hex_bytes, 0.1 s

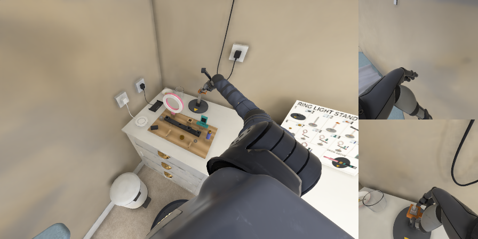R 171 541 749, -46 87 21, 50 6 86, 17, tips 15 24 124, 15 68 125, 7 45 63, -10 43 56, -22 42 51. L -625 277 -131, -35 61 70, 89 0 45, 96, tips 15 12 123, 21 -106 124, 4 -106 125, -13 -107 122, -28 -104 102. Base. Head -42 49. Camera 706, 0 76 65, 100 0 0

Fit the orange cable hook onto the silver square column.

7CB8008638197F180BFC3800800800800800800800800800800800800800800800800800800800800800000800800800800800800800800800800800800800800800800800800800800
